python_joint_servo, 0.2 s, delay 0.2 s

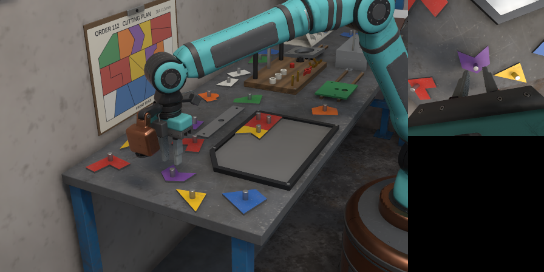R joints -41 25 79 0 76 -33, 690 558 840, -1 0 -100, -96 27 1, 30. Base. Camera 187 1612 1465, 33 -84 -44, -94 -35 -4
arm.servo_j([-0.724, 0.442, 1.375, 0.004, 1.323, -0.579])
arm.gripper.move(0.030)
base.move(0.000, 0.000, 0.000)

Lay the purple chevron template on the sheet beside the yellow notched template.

arm.servo_j([-0.724, 0.450, 1.404, -0.004, 1.282, -0.585])
